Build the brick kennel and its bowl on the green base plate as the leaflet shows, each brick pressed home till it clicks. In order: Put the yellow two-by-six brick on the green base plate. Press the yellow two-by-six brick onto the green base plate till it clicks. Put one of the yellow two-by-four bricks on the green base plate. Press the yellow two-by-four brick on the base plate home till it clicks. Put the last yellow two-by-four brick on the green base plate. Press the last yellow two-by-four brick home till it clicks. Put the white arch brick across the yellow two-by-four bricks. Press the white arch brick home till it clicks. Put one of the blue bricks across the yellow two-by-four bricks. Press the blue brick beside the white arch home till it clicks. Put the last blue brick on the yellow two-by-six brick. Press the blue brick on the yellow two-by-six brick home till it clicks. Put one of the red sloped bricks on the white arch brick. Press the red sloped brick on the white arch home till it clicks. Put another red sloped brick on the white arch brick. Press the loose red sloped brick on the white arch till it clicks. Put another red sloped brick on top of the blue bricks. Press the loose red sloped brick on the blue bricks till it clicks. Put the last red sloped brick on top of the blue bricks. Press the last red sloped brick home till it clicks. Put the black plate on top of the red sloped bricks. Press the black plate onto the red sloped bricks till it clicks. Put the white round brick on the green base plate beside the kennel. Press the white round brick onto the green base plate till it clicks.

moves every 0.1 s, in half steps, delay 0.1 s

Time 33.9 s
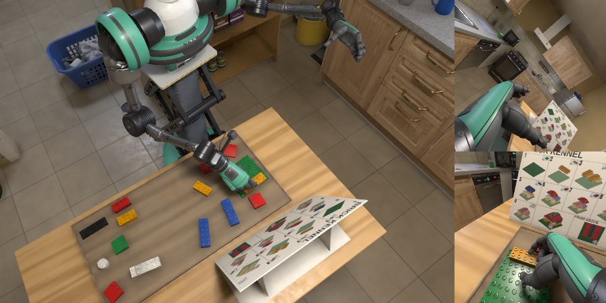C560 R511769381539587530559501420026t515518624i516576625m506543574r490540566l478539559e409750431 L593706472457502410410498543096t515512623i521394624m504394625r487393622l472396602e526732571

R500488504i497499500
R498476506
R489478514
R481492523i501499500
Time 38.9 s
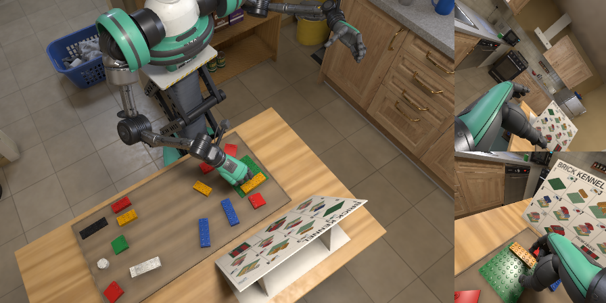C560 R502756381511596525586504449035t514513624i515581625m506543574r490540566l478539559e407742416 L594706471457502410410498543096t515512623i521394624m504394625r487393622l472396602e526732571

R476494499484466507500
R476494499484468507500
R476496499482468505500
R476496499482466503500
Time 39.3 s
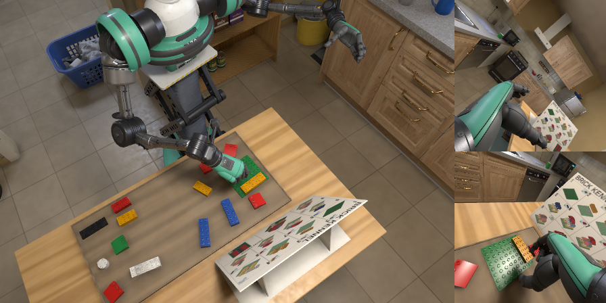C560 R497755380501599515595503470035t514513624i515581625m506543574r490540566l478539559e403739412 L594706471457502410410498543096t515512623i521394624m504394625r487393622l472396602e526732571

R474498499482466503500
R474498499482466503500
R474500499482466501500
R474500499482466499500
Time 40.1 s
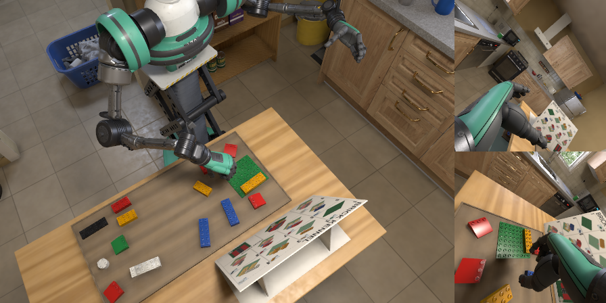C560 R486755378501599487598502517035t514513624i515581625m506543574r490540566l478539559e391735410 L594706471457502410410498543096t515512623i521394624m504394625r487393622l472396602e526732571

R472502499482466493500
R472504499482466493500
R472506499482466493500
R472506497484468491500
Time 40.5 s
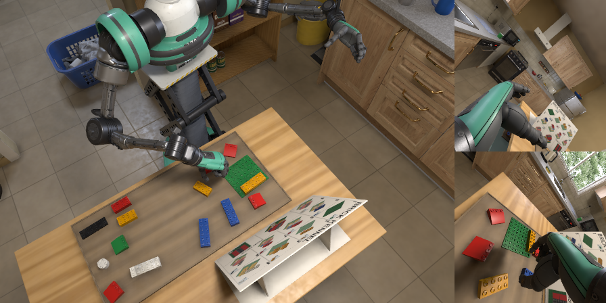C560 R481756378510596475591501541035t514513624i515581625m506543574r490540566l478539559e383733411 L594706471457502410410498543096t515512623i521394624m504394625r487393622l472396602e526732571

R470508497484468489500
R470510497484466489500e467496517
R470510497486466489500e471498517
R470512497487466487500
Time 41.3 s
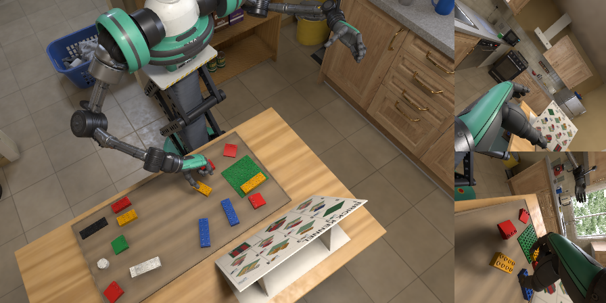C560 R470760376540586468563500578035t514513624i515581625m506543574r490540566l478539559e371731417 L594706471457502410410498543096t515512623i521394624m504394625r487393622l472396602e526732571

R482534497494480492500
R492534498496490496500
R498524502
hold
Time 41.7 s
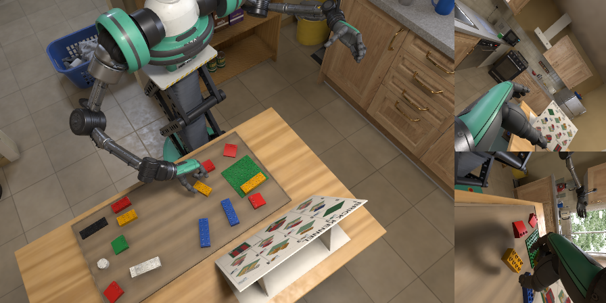C560 R467767375549582470553500585035t514513624i515581625m506543574r490540566l478539559e370733420 L594706471457502410410498543096t515512623i521394624m504394625r487393622l472396602e526732571

hold
hold
hold
R502516496502500500500t500507500i500495500
R504532492
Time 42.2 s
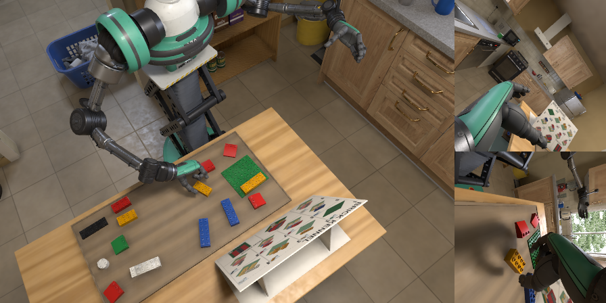C560 R467767375549582469553500585034t514513624i515581625m506543574r490540566l478539559e370733420 L594706471457502410410498543096t515512623i521394624m504394625r487393622l472396602e526732571

R502536494i500495500
R500528498t500504500i500495500
R500518500t500503500i500495500
R500510500t500503500i500495500
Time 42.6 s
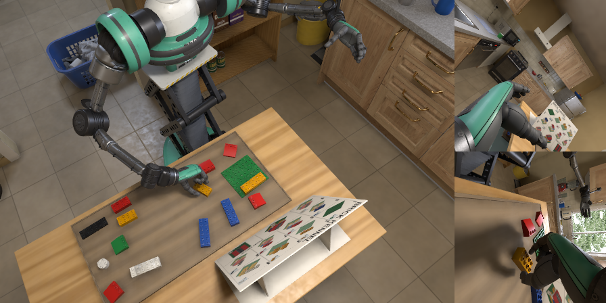C560 R467774375549582470553499585024t515520624i515574625m506543574r490540566l478539559e372735421 L594706471457502410410498543096t515512623i521394624m504394625r487393622l472396602e526732571

Rt500504500i500495500
Rt500504500i500495500
Rt500504500i500495500
Rt500504500i500495500
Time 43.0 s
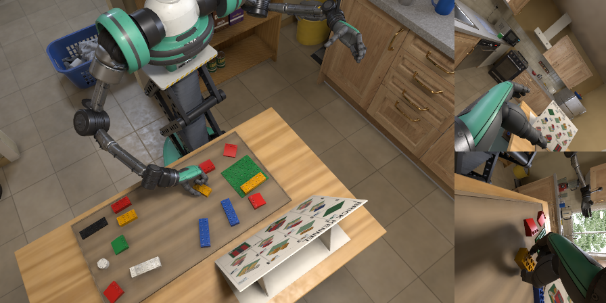C560 R468775375549582470553499585017t515524624i515568626m506543574r490540566l478539559e372735421 L594706471457502410410498543096t515512623i521394624m504394625r487393622l472396602e526732571

Rt500504499i500496499
R500496502t501511497i501489497m500500497r500501498l501501498
R502478502t502518495i503482494r500500497
R508456504500502500500t502520495i503481494m500500497l501501497
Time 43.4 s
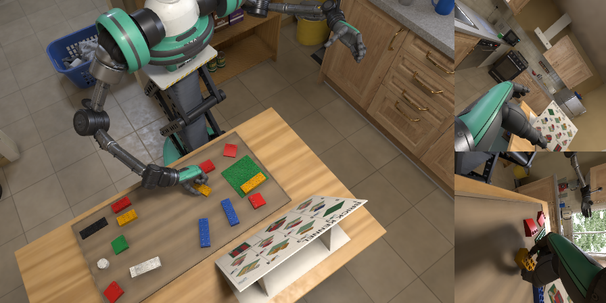C560 R468773375548582470553499585015t515525624i515567625m507544572r490540565l479540558e372734420 L594706471457502410410498543096t515512623i521394624m504394625r487393622l472396602e526732571

R533442516500508500500t502520495i503480494m500500497r500500497
R561442529500514500500m500500497r500500497l500500498
R584454538500518498500m500500497r500500497l500500498
R594470542500522498500m500500497r500500497l500500498
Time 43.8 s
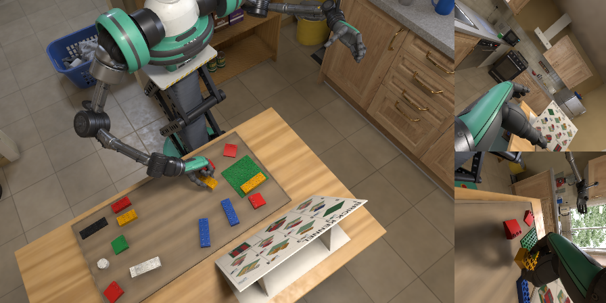C560 R478762380546582466560499580014t515526624i515566625m507544569r490540561l479540555e375735418 L594706471457502410410498543096t515512623i521394624m504394625r487393622l472396602e526732571

R598484545500522500500
R598492547500522500500m500500497r500501497l500501498e570532503
R598502547498522498500e577536514
R596514544498522498500m500500497r500501498l500501498
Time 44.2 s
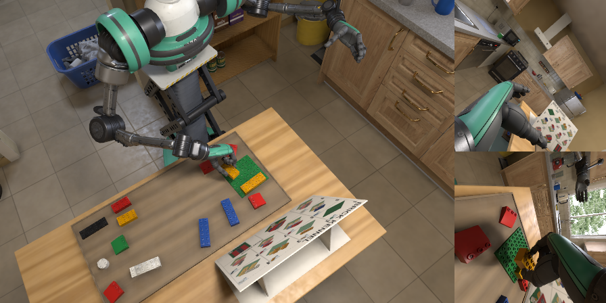C560 R498760388540582459572500569014t515526624i515566625m507544565r490541558l478541553e389741418 L594706471457502410410498543096t515512623i521394624m504394625r487393622l472396602e526732571

R582530538500518500500
R563542529500514500500m500501498r500501498l500501498
R533544516
R512538507
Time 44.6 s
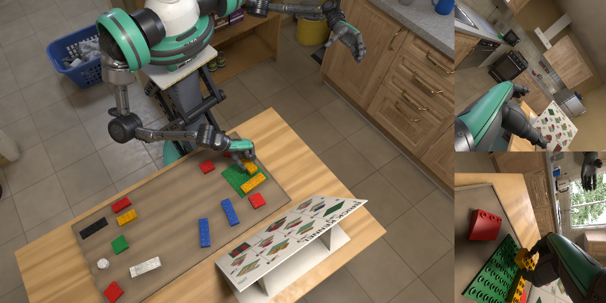C560 R512767395535582455579500562015t515526624i515566625m507544563r490542556l478542551e400745422 L594707471457502410410498543096t515512623i521394624m504394625r487393622l472396602e526732571

R500522502t501520494r499502499
R498508500500502500500
hold
hold
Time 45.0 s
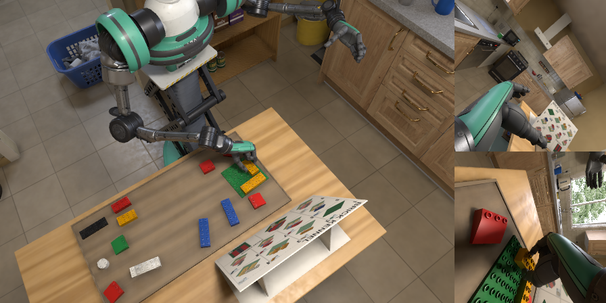C560 R512770395535582455579500561015t515526624i515567625m507545563r489543555l478542550e399746423 L594706471457502410410498543096t515512623i521394624m504394625r487393622l472396602e526732571

hold
hold
R504502496500498498500
R508506492502498498500
R506506494
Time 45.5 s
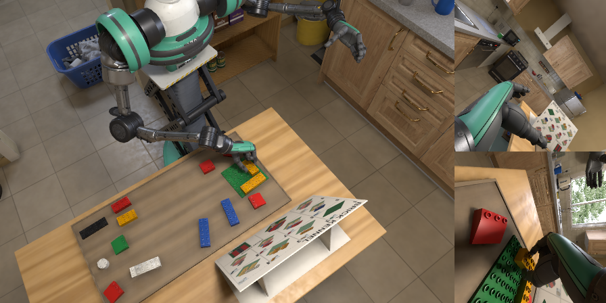C560 R512771394536582455579499561015t514526624i515567625m507545563r489543555l478542550e400746423 L594706471457502410410498543096t515512623i521394624m504394625r487393622l472396602e526732571

R502506498
R500506500
R500508500
hold
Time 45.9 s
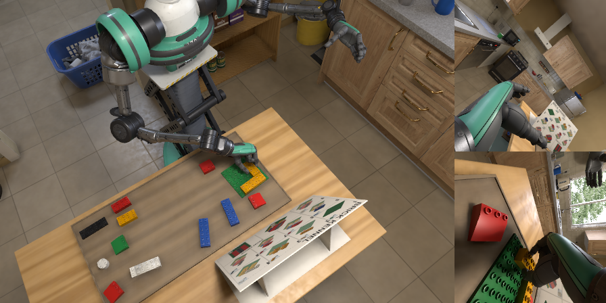C560 R513772394536582456579499562015t514526624i515567625m507545563r489543555l478542550e400746423 L594706471457502410410498543096t515512623i521394624m504394625r487393622l472396602e526732571

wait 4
R500500500t501510498i502490498
Rt500499500i500499500
R500498500i500501500
Rt500499500i500501500
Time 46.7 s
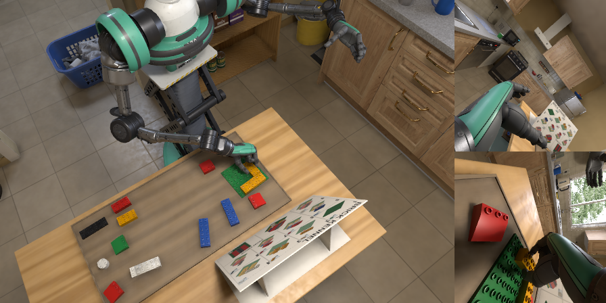C560 R513772394536582456579499561018t514524624i515568626m507545563r489543555l478542550e400746423 L594706471457502410410498543096t515512623i521394624m504394625r487393622l472396602e526732571

Rt500499500i500502500
R500496500t500498500i500502500
R500480500t500493500i500507500m500499504r500498504l501498503
R496464498t501495500i500506500m500498507r500499503l500499503
R477468485496500504500t501497500i500504500m500498508r500498507l501498506
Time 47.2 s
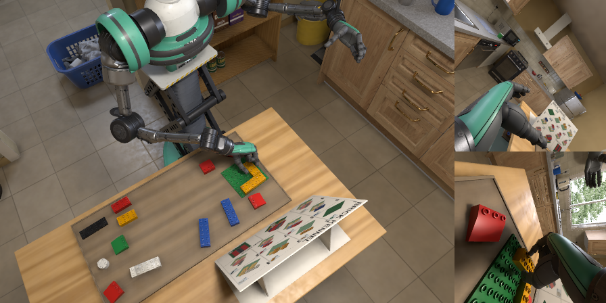C560 R513768394536582456579499562025t514519624i515574626m507543566r490542558l478541553e401745422 L594706471457502410410498543096t515512623i521394624m504394625r487393622l472396602e526732571

R461484472494500510500m500500506r500499504l500499503
R467502476m500501505l501498503
R486514489r500500502l501499503
R498524500
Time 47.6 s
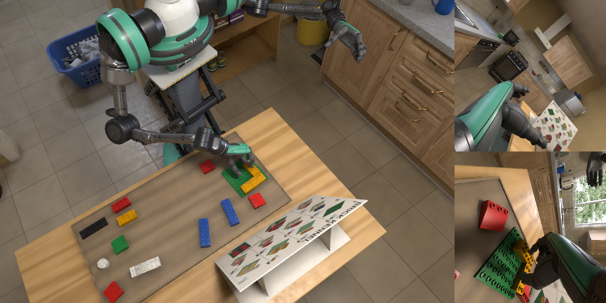C560 R507768389532582454579504561026t515518624i515575626m507543573r490541562l478539557e397743419 L594706471457503410410498543096t515512623i521394624m504394625r487393622l472396602e526732571

R500530502r500500502e499508514
R498536504r500500502l500500501
R496544502l500500501
R496544502i502501500
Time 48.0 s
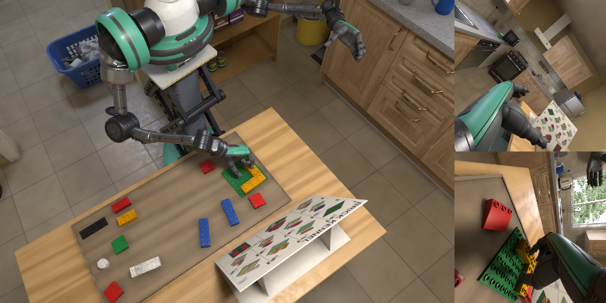C560 R507770390535581453579501561025t515518624i514573625m507544574r490541565l478539559e396744422 L593706472457502410410498543096t515512623i521394624m504394625r487393622l472396602e526732570

R496544502r500500501
R496544502i502503501
R496540502
R496526500i502504502
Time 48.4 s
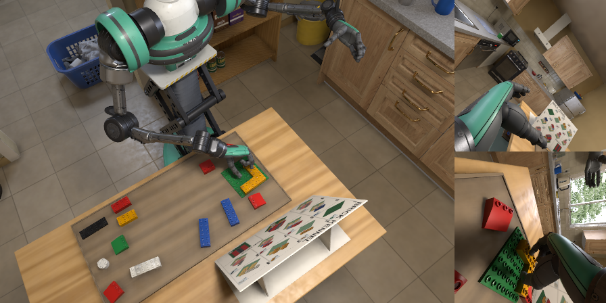C560 R508770390536580453579500561025t515518624i514573624m507544574r490541566l478539559e396745422 L593706472457502410410498543096t515512623i521394624m504394625r487393622l472396602e526732570

R498510500i503504502
R498494500i503504502
R500482500
R500482500
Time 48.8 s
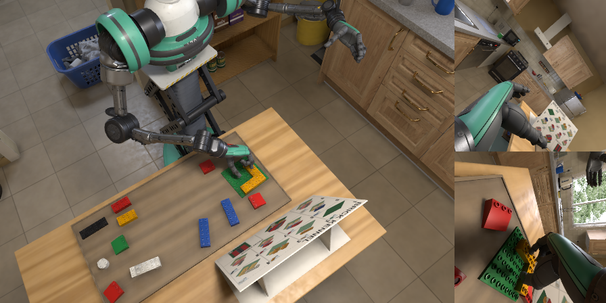C560 R507768390533582454579503561027t515518624i516577626m507544574r490541566l478539559e397744420 L594707471457503410410498543096t515512623i521394624m504394625r487393622l472396602e526732571

Ri499499500
R500496500i498498499
hold
hold
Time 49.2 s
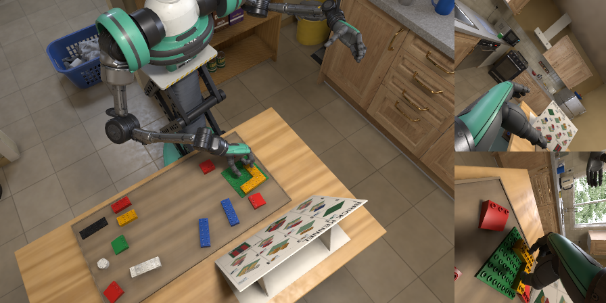C560 R507767389532582454579504561026t515518624i515575626m507544574r490541566l478539559e397743420 L594706471457502410410498543096t515512623i521394624m504394625r487393622l472396602e526732571

hold
hold
hold
R492480494500504500500t500503500i500497500
R485462483500510500500t501507499i501492499m500500499r500500499l501501499
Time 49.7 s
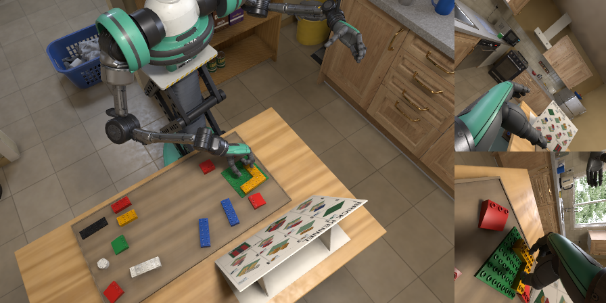C560 R507767389532583454579504561026t515518624i515575625m507544574r490541566l478539559e397743419 L594706471457502410410498543096t515512623i521394624m504394625r487393622l472396602e526732571

R468458462500520500500t500503500i500497500m499500500r500499500l501500500
R453468444500530500500t500499500i500501500e476496501
R441478435502538500500r500500501l500500501e470500507
R437484439502540500500e470500509
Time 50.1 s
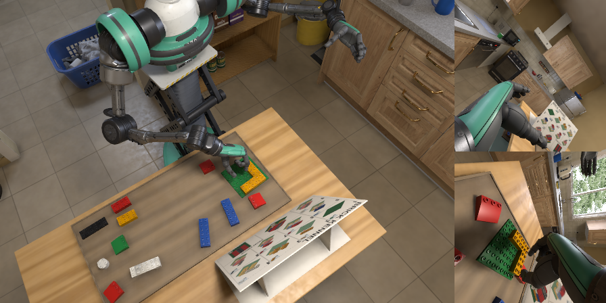C560 R499759380524583449588504548021t515521624i515572625m506544574r490540566l479539559e393742419 L594706471457502410410498543096t515512623i521394624m504394625r487393622l472396602e526732570

R435488443500538500500e467498511
R434488445500538500500
R432492447500538500500
R432494451500540500500
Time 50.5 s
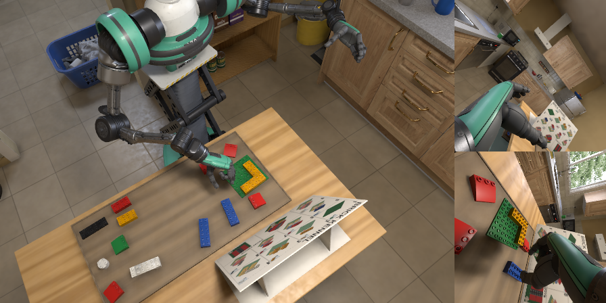C560 R485757368510583445598503521023t515520624i515573625m506544574r490540566l479539560e386742421 L594706471457502410410498543096t515512623i521394624m504394625r487393622l472396602e526732571

R430496455500540500500
R428496457500538500500
R426496461500538500500e479506525
R424498462500538498500
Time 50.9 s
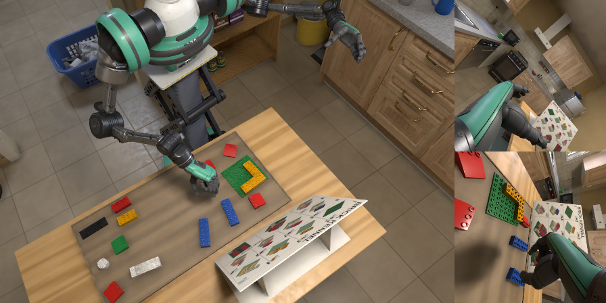C560 R470756358495584445600502494023t515520624i515573625m506544574r490540566l479539560e380742425 L594706471457502410410498543096t515512623i521394624m504394625r487393622l472396602e526732570

R421500466500538498500
R419502470500538500500
R417502474500540500500
R417502476500540500500
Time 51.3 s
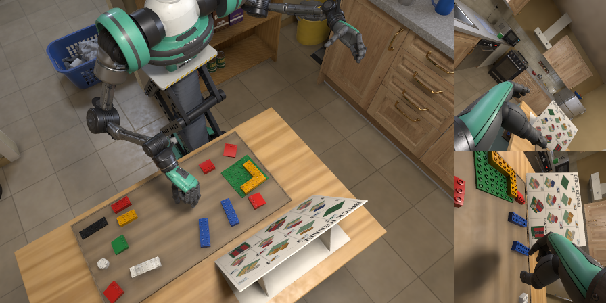C560 R452756352481584449594501467023t515520624i515573625m506544574r490540566l479539560e376743431 L594706471457502410410498543096t515512623i521394624m504394625r487393622l472396602e526732570

R415504480500538500500
R413506482500538500500
R411508486500538500500
R408510488500540500500
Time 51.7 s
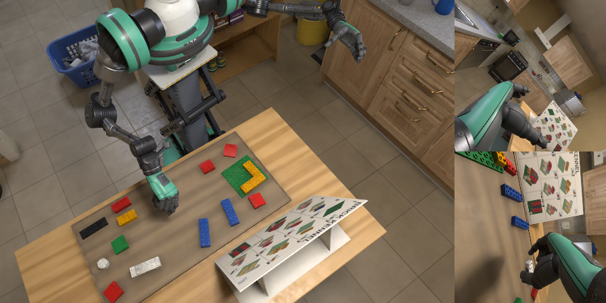C560 R434757348468584457581501442023t515520624i515573625m506544574r490540566l479539560e373744437 L594706471457502410410498543096t515512623i521394624m504394625r487393622l472396602e526732570

R406512492500540498500
R406516496500538498500
R408522500500536500500
R414530500500534500500
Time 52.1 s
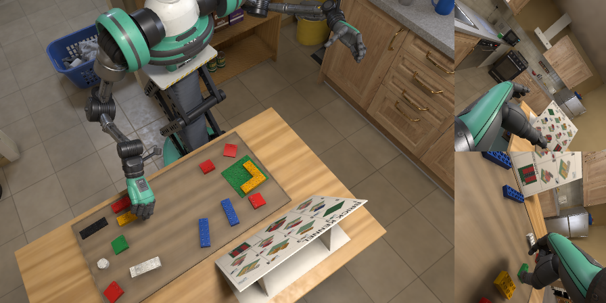C560 R414760347459585467562500422023t515520624i515573625m506544574r490540566l479539560e371745446 L594706471457502410410498543096t515512623i521394624m504394625r487393622l472396602e526732570

R440534501500522500500
R472534501500510502500
R492524500500504502500
hold
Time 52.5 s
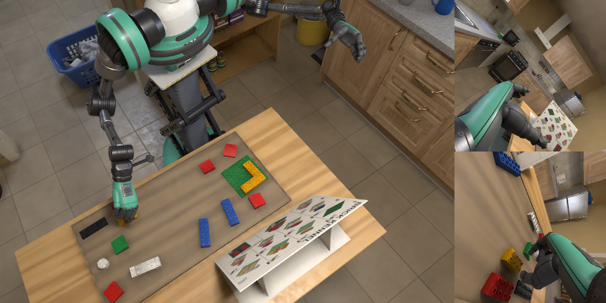C560 R403767347455585473551500414023t515520624i515573625m506544574r490540566l479539560e371746450 L594706471457502410410498543096t515512623i521394624m504394625r487393622l472396602e526732570

hold
hold
hold
R502506504
R502512506
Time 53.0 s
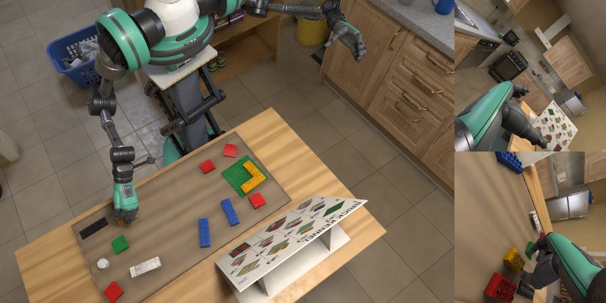C560 R403768347454585473551500414023t515520624i515573625m506544574r490540566l479539560e371746451 L594706471457502410410498543096t515512623i521394624m504394625r487393622l472396602e526732570

R502520504
R500524500
R500526500
R500522500
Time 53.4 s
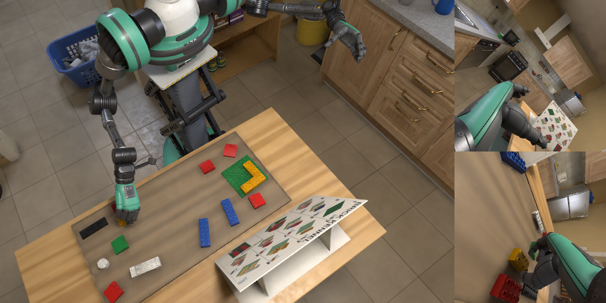C560 R403772348454585473551500414023t515520624i515573625m506544574r490540566l479539560e372746452 L594706471457502410410498543096t515512623i521394624m504394625r487393622l472396602e526732570

R500516502
R500510500
R500504500
hold
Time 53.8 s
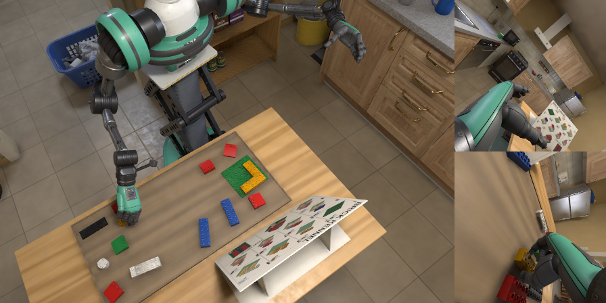C560 R403775348454585473551500414023t515520624i515573625m506544574r490540566l479539560e372747453 L594706471457502410410498543096t515512623i521394624m504394625r487393622l472396602e526732570

hold
Rt500505500i500496500
hold
R500500500t500505500i500496500
Rt500504500i500495500
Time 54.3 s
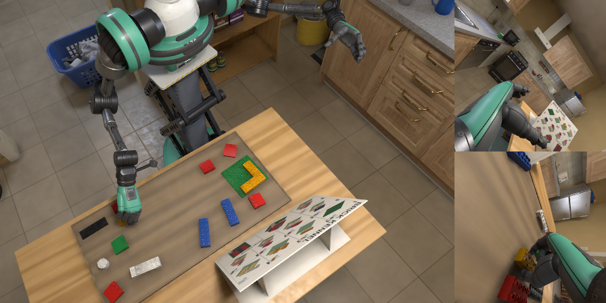C560 R403775348454585473551500414017t515525624i515570625m506544574r490540566l479539560e372747453 L594706471457502410410498543096t515512623i521394624m504394625r487393622l472396602e526732570

Rt500504500
Rt500501500i500499500
Rt501507498i501492498m500500499r500500498l500500499
Rt501515496i502485496m500500497r500500497l501500497
Rt502519494i503481494
Ri502481494m500500497r500500497l501501497
R502486500t502519494i502481494m500500497r500500497l501500497
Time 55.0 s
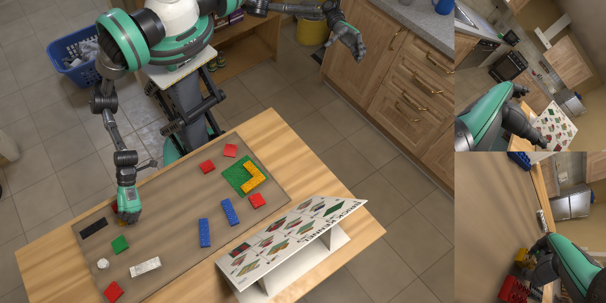C560 R403775348454585473551500414014t515527624i516568625m506544571r490540564l479539557e372747453 L594706471457502410410498543096t515512623i521394624m504394625r487393622l472396602e526732570

R506464498500498500500m500500497
R526446497500490500500m500500497r500500497l500500498
R558444497500476500500m500500497l500500498
R582450496500466500500
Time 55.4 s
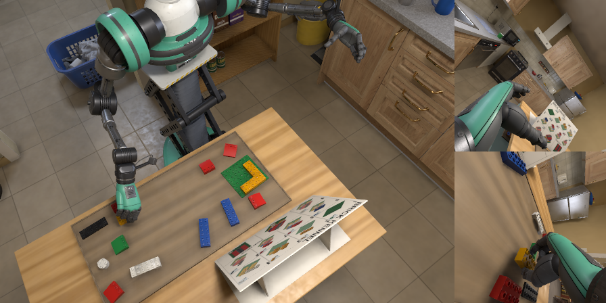C560 R407768348456585471555500416014t515527624i515568625m506544567r490540560l479540554e371746449 L594706471457502410410498543096t515512623i521394624m504394625r487393622l472396602e526732570

R592460498500460500500m501500497r500501497l500501498
R592472502500460500500
R590478504500460500500
R588484508500460498500t501519495m500501498r500501499l500501499
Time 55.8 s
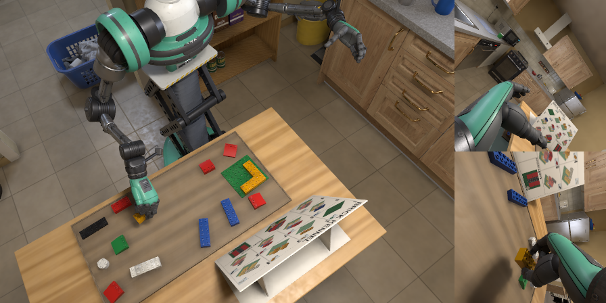C560 R426760347465585460576500435014t515527624i515568625m507544564r490541557l479540552e372744439 L594706471457502410410498543096t515512623i521394624m504394625r487393622l472396602e526732570

R586486512500460498500
R583490516502460500500
R581492518502460500500r500501499l500501499
R579494522500460498500e513496473
